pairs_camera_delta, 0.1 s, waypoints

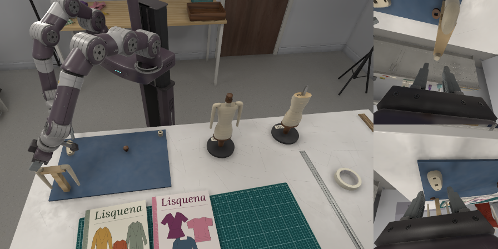R -589 70 1174, 24 96 12, 93 -26 26, 56. L -557 142 891, -64 59 50, 14 73 -67, 36. Base. Camera 975, 1 -68 -73

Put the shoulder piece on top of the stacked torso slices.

R: position x=+0 y=+1 z=+0 rotation rx=+0.1 ry=+0.2 rz=+0.3 | L: position x=-7 y=+9 z=+9 rotation rx=-0.3 ry=+0.6 rz=+0.5 | base forward=+0 left=+0 turn_left=+0.0
